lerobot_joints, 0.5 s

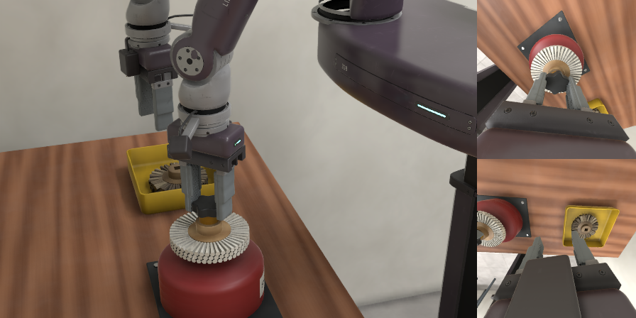R joints 37 17 46 100 0 17 -37, 309 -381 211, 0 0 -100, 0 -100 0, 58. L joints -53 46 30 75 0 28 -95, 327 -162 161, 0 0 -100, 54 -84 0, 40. Torso joints 869. Base. Camera 694 602 674, -42 -78 -46, -87 49 -2
{"right_j1.pos": 37.3, "right_j2.pos": 16.8, "right_j3.pos": 46.3, "right_j4.pos": 100.5, "right_j5.pos": -0.4, "right_j6.pos": 16.5, "right_j7.pos": -36.8, "right_grip.pos": 62, "left_j1.pos": -52.6, "left_j2.pos": 46.3, "left_j3.pos": 30.0, "left_j4.pos": 75.3, "left_j5.pos": 0.1, "left_j6.pos": 28.0, "left_j7.pos": -95.1, "left_grip.pos": 42, "t1.pos": 869.5, "forward.pos": 0.0, "left.pos": 0.0, "turn_left.pos": 0.0}

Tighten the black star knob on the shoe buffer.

{"right_j1.pos": 37.3, "right_j2.pos": 16.7, "right_j3.pos": 46.3, "right_j4.pos": 100.5, "right_j5.pos": -0.4, "right_j6.pos": 16.5, "right_j7.pos": -36.7, "right_grip.pos": 62, "left_j1.pos": -52.4, "left_j2.pos": 46.1, "left_j3.pos": 30.2, "left_j4.pos": 75.5, "left_j5.pos": 0.5, "left_j6.pos": 28.0, "left_j7.pos": -113.5, "left_grip.pos": 32, "t1.pos": 869.5, "forward.pos": -0.2, "left.pos": 0.0, "turn_left.pos": 0.0}
